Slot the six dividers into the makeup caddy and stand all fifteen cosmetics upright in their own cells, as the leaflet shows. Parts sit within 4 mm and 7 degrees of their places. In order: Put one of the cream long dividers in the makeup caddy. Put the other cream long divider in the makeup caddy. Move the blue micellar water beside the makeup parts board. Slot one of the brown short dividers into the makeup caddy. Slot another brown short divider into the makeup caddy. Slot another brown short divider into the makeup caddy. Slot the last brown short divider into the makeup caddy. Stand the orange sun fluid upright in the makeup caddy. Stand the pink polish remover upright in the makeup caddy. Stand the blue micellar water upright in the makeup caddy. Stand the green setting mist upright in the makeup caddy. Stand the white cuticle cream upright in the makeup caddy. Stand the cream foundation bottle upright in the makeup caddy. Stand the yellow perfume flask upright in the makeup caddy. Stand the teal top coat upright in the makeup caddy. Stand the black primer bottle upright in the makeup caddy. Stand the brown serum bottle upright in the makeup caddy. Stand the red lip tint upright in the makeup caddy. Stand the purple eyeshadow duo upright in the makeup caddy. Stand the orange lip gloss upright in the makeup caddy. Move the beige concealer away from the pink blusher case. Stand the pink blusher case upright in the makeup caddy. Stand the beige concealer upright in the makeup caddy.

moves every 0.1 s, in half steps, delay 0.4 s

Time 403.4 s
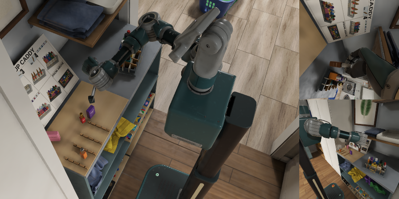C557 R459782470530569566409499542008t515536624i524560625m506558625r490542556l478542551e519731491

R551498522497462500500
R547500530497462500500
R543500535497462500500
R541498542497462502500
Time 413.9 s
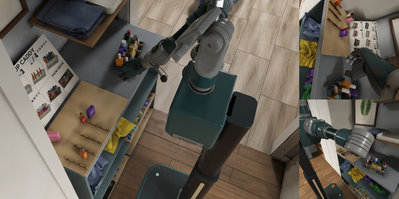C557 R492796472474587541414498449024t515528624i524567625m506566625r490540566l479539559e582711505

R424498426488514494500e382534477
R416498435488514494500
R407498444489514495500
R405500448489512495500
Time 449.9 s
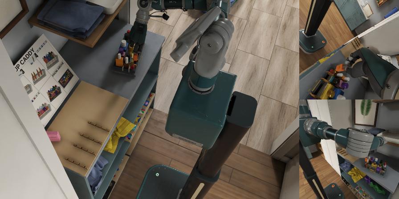C557 R502783507480598502485500401006t514537624i524558625m505558625r490542556l478542551e584710505

R515502605500522500500
R516508600503522500500
R512532571502516499500
R508554539502508499500e450532499
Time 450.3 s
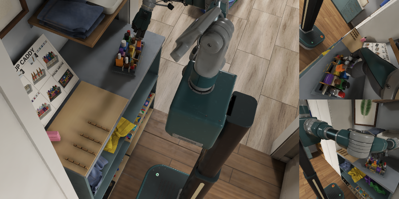C557 R507783533481598507468500405006t514537624i524558625m505558625r490542556l478542551e581712505

R504558512
R501542502503502500500
R501524494
hold
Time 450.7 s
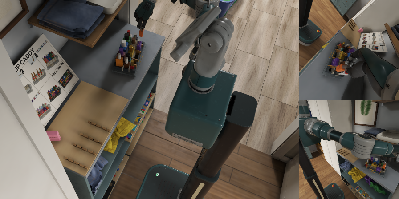C557 R509787548482598508458500409006t514537624i524558625m505558625r490542556l478542551e574717506

hold
hold
hold
hold
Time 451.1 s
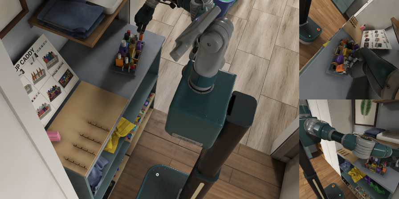C557 R509795550482598509456500410006t514537624i524558625m505558625r490542556l478542551e569721506

R501496494
Rt501514495i498490496m501493497
hold
hold
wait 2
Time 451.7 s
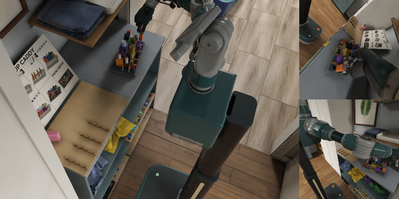C557 R509795549482598509457501410006t514537624i524558625m505558625r490542556l478542551e569721506

hold
R501498494496502498500
R498500494492502496500
R496502495488504494500
R498504494490504493500
R500502493
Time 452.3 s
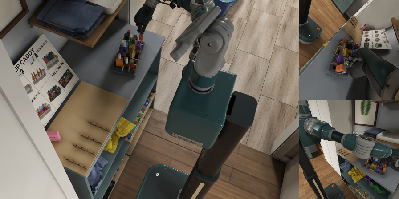C557 R509795549482598509457501410007t514537624i524558625m507558625r490542556l478542551e569721506

R503500493499500498500
R504498495
hold
hold
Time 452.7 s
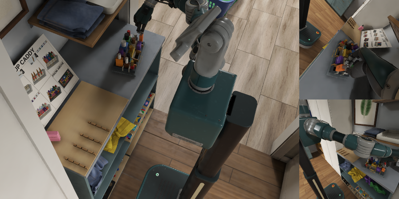C557 R509796549486599503454496411007t514537624i524558625m507558625r490542556l478542551e563724505

Rt502515495i498492497
hold
hold
hold
hold
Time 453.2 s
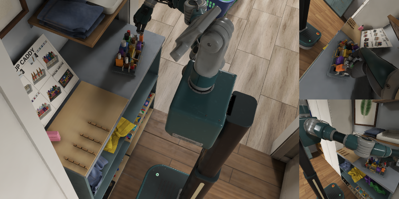C557 R509796549487599502454496411007t514537624i524558625m507558625r490542556l478542551e562724505

R504498495
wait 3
R503496493
R501498492501502502500
R503502493
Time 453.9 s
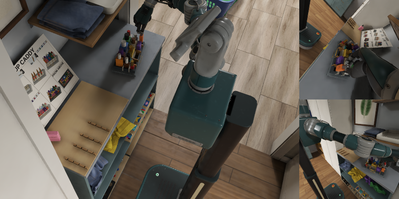C557 R509796549487599502454496411007t514536624i523558625m507558625r490542556l478542551e563724505

R503506493
R501510494
R499510496
R499508496
hold
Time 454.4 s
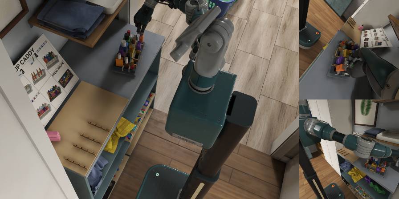C557 R509797549486599503453496412007t514536624i523558625m507558625r490542556l478542551e564724505

R500502493
R499504491t503515495m499492496
R499506491
R500506493
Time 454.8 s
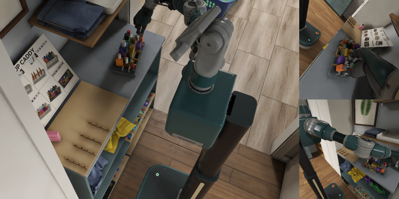C557 R509799549486599502453496412007t514536624i523558625m507558625r490542556l478542551e562725505

R500508493
R501512494
R502520496
R505526496
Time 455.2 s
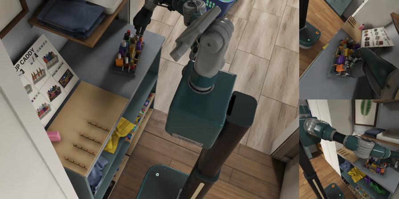C557 R508801548486599503453496412007t515536624i523558625m506558625r490542556l478542551e562726505

R504524495
R504514495
hold
hold
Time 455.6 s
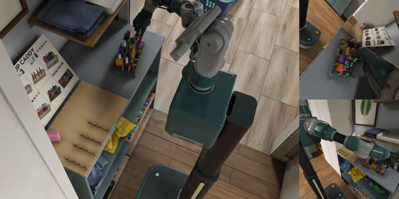C557 R508804548486599502453496412007t515536624i523558625m506558625r490542556l478542551e560728504

Rt501511496i499494498m500495498
Rt500504499i500498499m500498499
R503496493t500499500i500501500m500501500
R503494493t500499500i500501500m500501500
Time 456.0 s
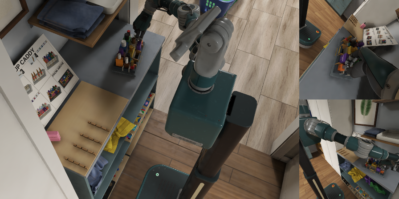C557 R508807548486599502453496412007t515536624i523558625m506557624r490542556l478542551e557730503

R504486495t500498500i499502500m500502500
R501476494t500498500i500502500m500502500
R501470494t500497500i500503500m500503500
R501472494t500498500i500502500
